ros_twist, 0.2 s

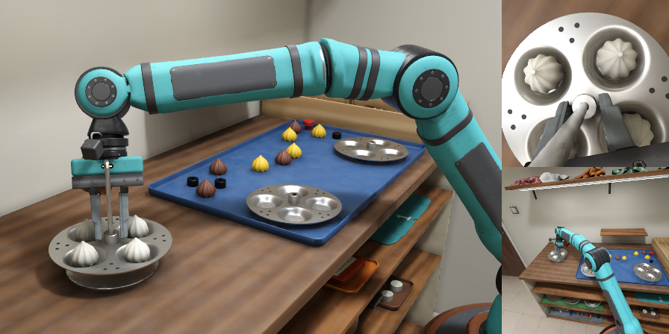R 528 791 62, -30 20 -93, 56 83 0, 29. Camera -189 1239 492, 63 -69 -35, -73 -69 3

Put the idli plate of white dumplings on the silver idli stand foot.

twist: {linear: {x: 0.000, y: 0.000, z: 0.000}, angular: {x: 0.00, y: 0.00, z: 0.00}}
gripper: {position: 0.050}
